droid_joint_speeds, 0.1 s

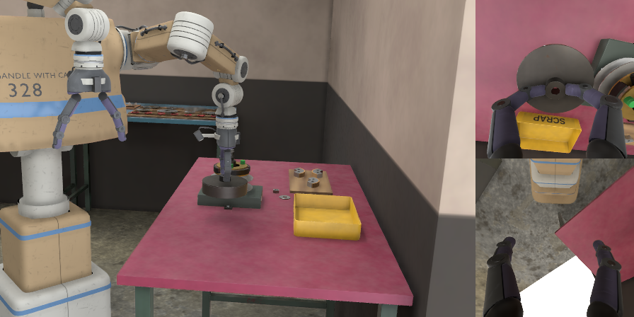R joints 127 -10 -98 98 -70 33 111, 284 7 280, 0 0 -100, 0 100 0, 126, tips 0 -74 146, 0 74 147. L joints 102 -13 113 132 68 -5 121, 245 414 113, -1 0 -100, -84 54 0, 25, tips 0 22 130, 0 -19 131. Torso joints 540. Base. Camera 1329 -482 513, -73 64 -23, 65 76 3

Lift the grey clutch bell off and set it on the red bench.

[0.01, 0.00, 0.01, 0.00, -0.01, 0.01, 0.00, 0.00, 0.000, 0.000, 0.000, 0.000, 0.000, 0.000, -0.49, 0.03, 0.34, -0.41, -0.18, -0.48, 0.41, 0.92, 0.000, 0.000, 0.000, 0.000, 0.000, 0.000, -0.005, 0.000, 0.000, 0.00]
